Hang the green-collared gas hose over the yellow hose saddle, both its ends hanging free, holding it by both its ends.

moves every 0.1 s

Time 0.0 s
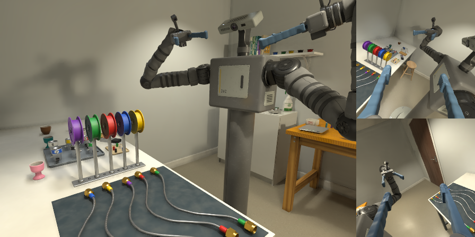C511 R517455483532519407407525473124e453505578 L577468432430527566561475575124e635532395

hold
R499502499501500501500 L499502498499500499500
R498505497503499503497 L498504496497500498497
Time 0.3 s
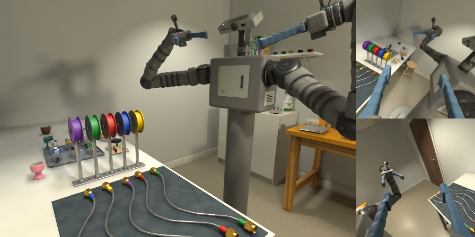C511 R517456483532519407407525473124e453505578 L577468432430527566561475575124e636532395

R495511494507498506500 L496510491493500495500
R492518491511498510495 L493516486488500492495
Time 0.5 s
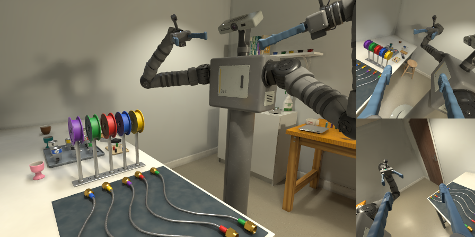C511 R516457482533523408407523472121e453504578 L576469431431531565561476576121e637530394

R490524488514497513500 L491522482485500490500
R489529485516497515492 L490526479482500489492
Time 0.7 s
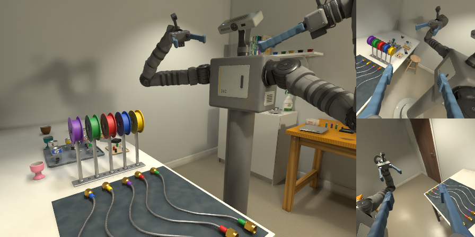C511 R515461480532532411406518472116e452501577 L575472428433540562560479578116e642526393

R488533484517496516500 L489530477482501488500
R488535484518496516490 L488532476481500487490e525466497
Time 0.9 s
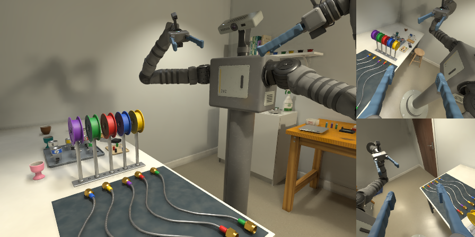C511 R513466477531543415405513472108e452497575 L573477424436551558559484579108e648520393

R487538484518496516500 L488534476481500487500
R487539483518497516488 L488535476481500488488
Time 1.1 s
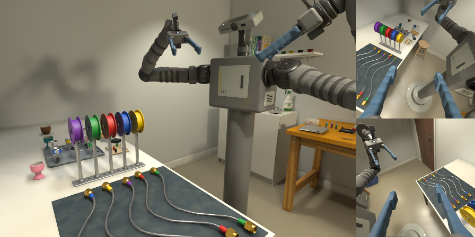C511 R511472475529554421405507470098e452493573 L571483420441561552558488580099e651515392

R488542483518497517500 L489536475481500488500
R488543482517497517487 L488538475481500488487
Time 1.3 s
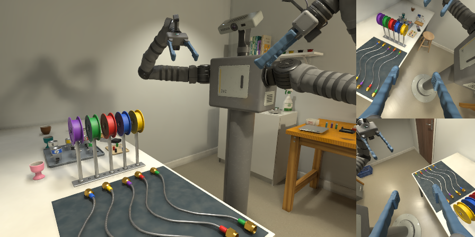C511 R509479472525565428405501468087e452489569 L569489416446571546558492581087e653510392

R487545482517497517500 L487540475481500488500
R487547482517497516487 L487542475481500488487
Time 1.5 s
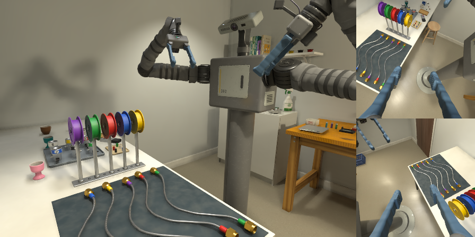C511 R507487468520574435406495466075e452485565 L567495412451579538558497581075e654506392

R487549482518497516500 L487543474481500488500
R487552482518496516488 L487545474480500488488
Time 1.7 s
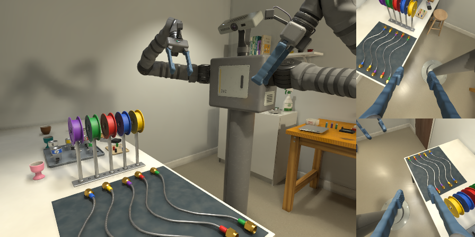C511 R505495465514581444407491464062e452483561 L564503408457586529558501581063e653504391

R487554482517496517500 L486547474480500488500
R486556481517496517491 L486549474480500488491e485501495
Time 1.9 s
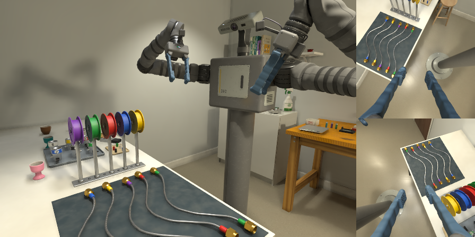C511 R503504462508588453410486460051e453480555 L562511404464591519559506581051e651503390

R486558481517497517500 L486551473481500488500
R485560480517497517497 L486553472481500488497
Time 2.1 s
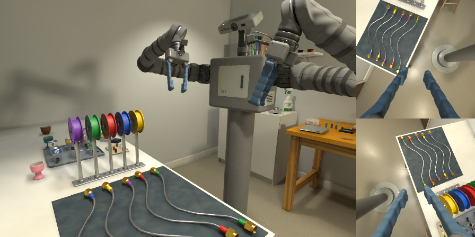C511 R500513459500592462412482456043e455478549 L560519399471595509559511580043e648503390

R485562481517497516500 L485555472481500488500
R485563481516496516500 L486557472481501489500
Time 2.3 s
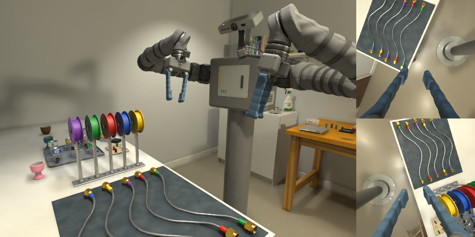C511 R498524456492595471415478452040e457477542 L557528394478598499561515578040e645504389

R484565482516496515500e515507456 L486558472482501489500e483506497
R484566483515496515500 L487559473483501490500e483503497
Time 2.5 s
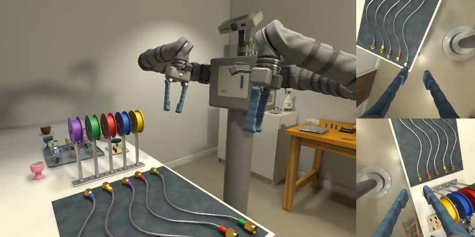C511 R495535452484597480418476448040e459477534 L555538390484598489562519576040e642505388

R484566484514497514500 L488559473484500490500e483502497
R483565485513497513500 L488559473484500491500e482500497
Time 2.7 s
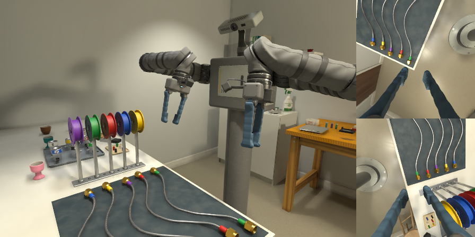C511 R492546450476596489421474444040e462480527 L553548385490597480564522574040e639505388

R483565486512497512500 L490560472485500492500e482499497
R481566488510497511500 L491561472487501493500e481498497
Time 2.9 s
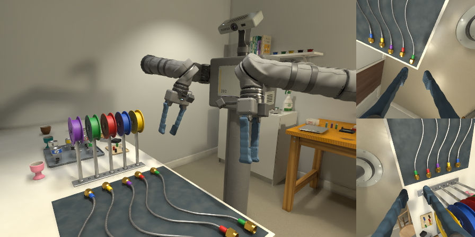C511 R489557447470595496424473441040e465483520 L551558381496596471565524572040e636505387

R481563491509497509500 L493559474489501494500e482498498
R482558494507498507500 L495554476491500495500e483499498
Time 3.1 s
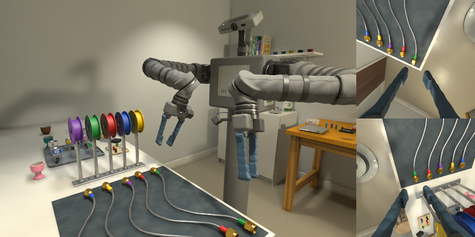C511 R486568446464593501427472438040e468487515 L550568376500594465567526570040e633505387

R485546497505499505500 L497543480493500497500e487501499
R489533498 L499531486
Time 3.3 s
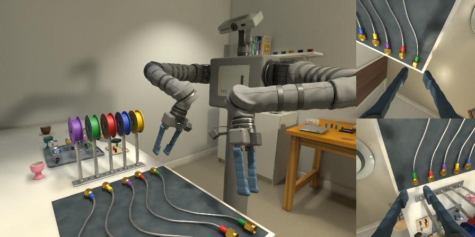C511 R483577445461592505428473436040e470492512 L550577372503592461568527569040e630505387

R493519499501499502500 L500518492498500500500
L500509497
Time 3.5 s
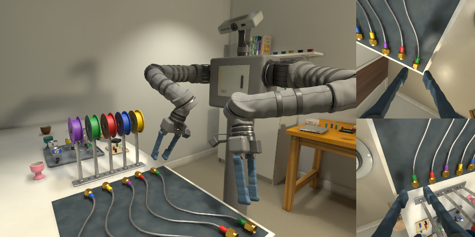C511 R482581445460591505428472436040e471494511 L550580371503591459568528568040e629506387

hold
R499500500499500500500 L500501500500500500500
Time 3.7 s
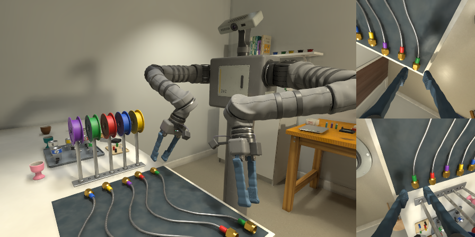C511 R481581445459591505429472435040e471495511 L550581370503591459568528568040e629506387

hold
R500500500
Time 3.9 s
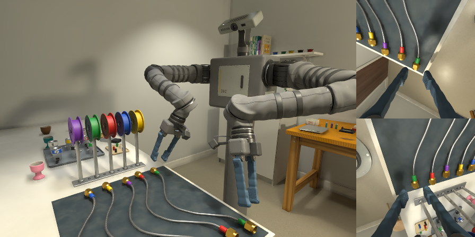C511 R481581445459591505429472436040e470495512 L550581370503591459568528568040e629506387

R499503500 L500503498
R496513500 L501513493500502500500
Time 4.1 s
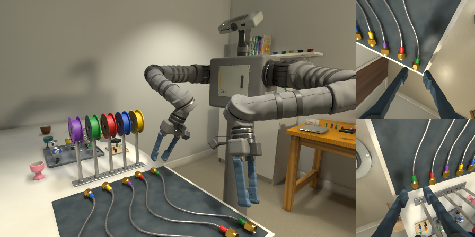C511 R481581445459591505429472436040e470495512 L550581370503591459568528568040e629506387

R491524500 L501524487500504500500
R488531501 L502531485
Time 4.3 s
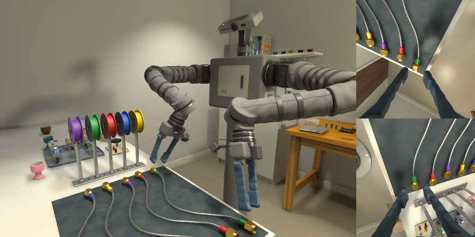C511 R480585445459591505429472436040e470497512 L550585368502591459569528567040e629507387

R488532501 L501531485
R489525501 L501525490
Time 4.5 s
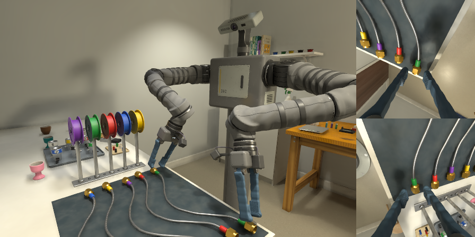C511 R478590445459591505429472436040e470500512 L550590366502591459570528566040e629510387

R493518501500499500460 L500517493500500500460
R496509500 L500510496
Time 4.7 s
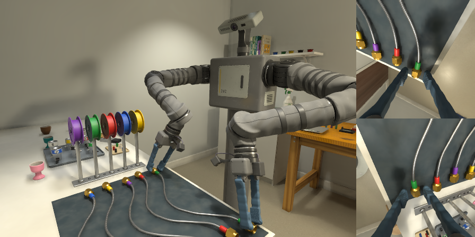C511 R476594445459591505429472436040e470503512 L550594364502591459570528566040e629511388

R499505500
hold
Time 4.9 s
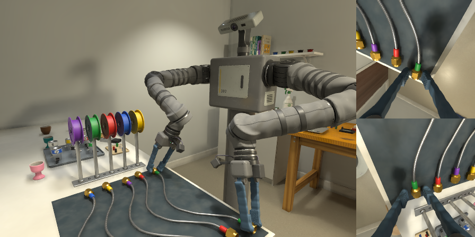C511 R476594445460591505429472435030e470503513 L550595364502591459570528566024e629512388

hold
L501501500500500500500
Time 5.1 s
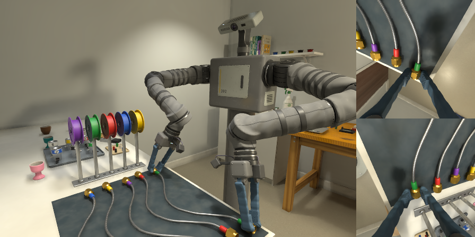C511 R476594445459591504429472435024e470503513 L550595364502591459570528566024e629512388

hold
hold
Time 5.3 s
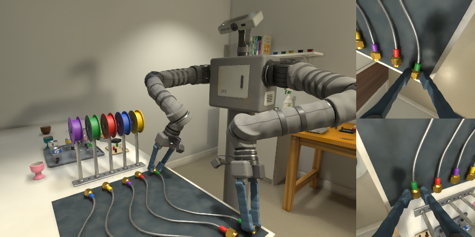C511 R476594445459591504429471435024e470503513 L550595364501591459570529566024e629512388

R500501501 L500499500
R500495501 L500493500
R500485501 L500484500
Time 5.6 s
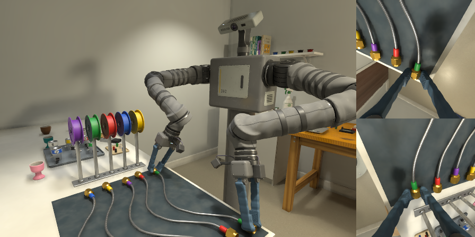C511 R476594445459591504429472435024e470503513 L550595364502591459570528566024e629512388

R500467500 L500466500
R500450500 L500451499
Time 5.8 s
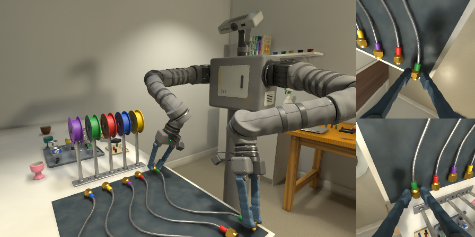C511 R476590445459591504429472435024e470500513 L550590364502591459570528566024e630510387

R499439500500501500500e495461506 L499439499
R499434501e496459507 L499434498500500500500
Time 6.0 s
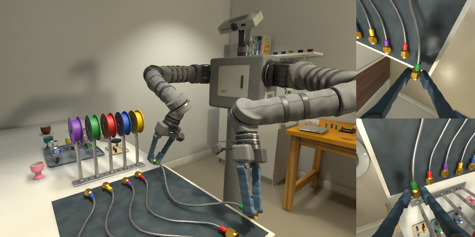C511 R476581445459591504429471435024e469494514 L550581364501591459570529565024e631505387

R499432502500501500500 L499432498
R499431502499501501500 L499431497500501501500
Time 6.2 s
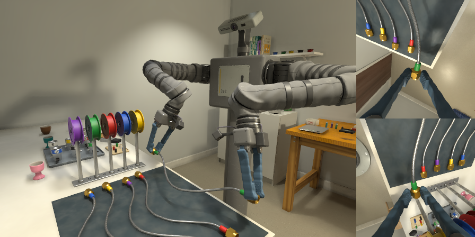C511 R476569445459591504429471436024e468487515 L550569363501591459570529565024e632500386

R498431503499502501500 L498431497
R496431504499502501500 L496431496500501502500
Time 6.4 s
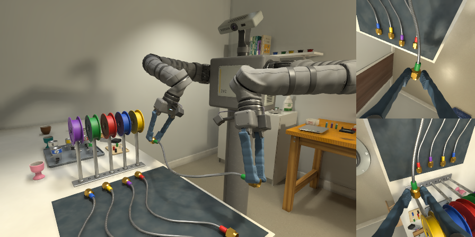C511 R475558446459591503429470436024e468479517 L550558363500591459570530565024e633495386

R494432506499502500500 L493432497500502502500
R492433509498502500500e500461520 L491433498500502502500
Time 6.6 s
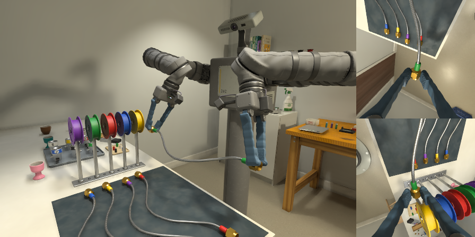C511 R475546446459591503428470437024e468472520 L549546362498591459570530564024e633490386

R487435515497503500500 L486435500500503502500
R482439520497503501500 L481439504500503503500
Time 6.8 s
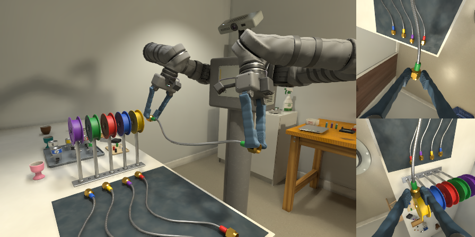C511 R473535448459591502428469439024e468465524 L547535362496591459571531563024e632485386

R474447529497504501500 L473447511499503503500
R468456536497504501500 L467456519499503504500
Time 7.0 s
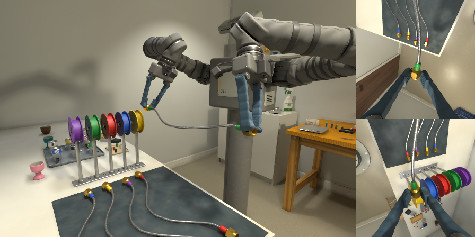C511 R469526453458591501427467441024e467460530 L543526363494591459572533562024e629481387

R462469544497503501500 L461470527499503503500
R460481549497502501500 L458481534500503503500
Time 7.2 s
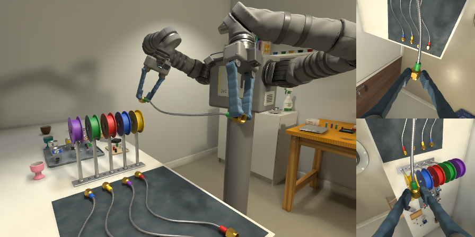C511 R463519459458591500426465443024e464457539 L537520367491591459572535560024e624477387

R459492552498502501500e483503561 L457492541500502502500
R458499554e484508561 L457498546500502502500
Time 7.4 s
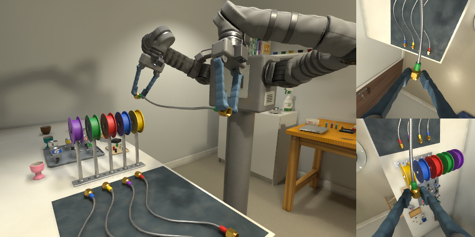C511 R456517468457590499425464444024e461456549 L529518373489590459573535559024e617475388

R459503555 L458503550e456491508
R459505555 L460505552e454491510
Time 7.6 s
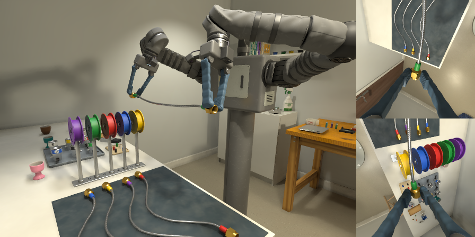C511 R449518477457590499425464445024e459458560 L522518382488590459573536558024e609474389

R460507556 L460507554500500501500
R461508556501501500500 L461508555
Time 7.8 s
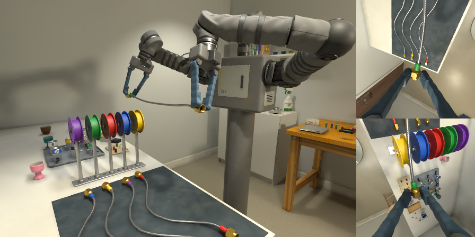C511 R442519486457590499425464445024e458460570 L516519391488590459573536558024e601472391

R462508557 L461508556e450489520
R463508556 L463507556
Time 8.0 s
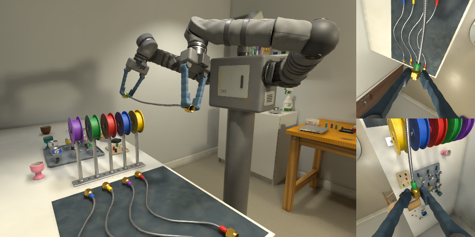C511 R436520496457590499425464445024e458463580 L509521400488590459573536558024e593471394

R466507553 L466506552
R470505547 L470506547
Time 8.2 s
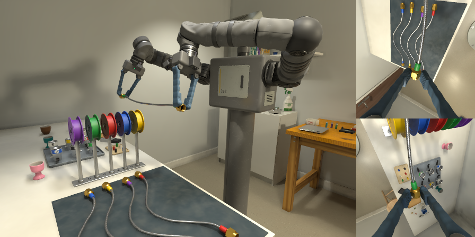C511 R430521505457590499425464445024e458466589 L503521409488590458573536558024e585469398

R478503535 L477504535
R484502524 L485503524
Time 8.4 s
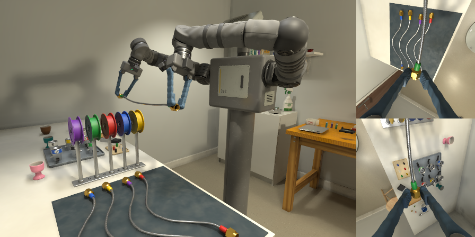C511 R426522512457590499425464445024e460468596 L498522416488590459573536558024e578469402

R492501513 L492501513
hold
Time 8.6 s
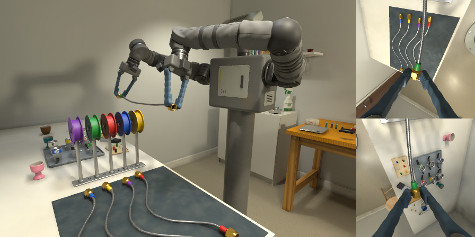C511 R424522515457590499425464445024e460469598 L497523419488590459572536558024e576469403

R499500502
L500500500
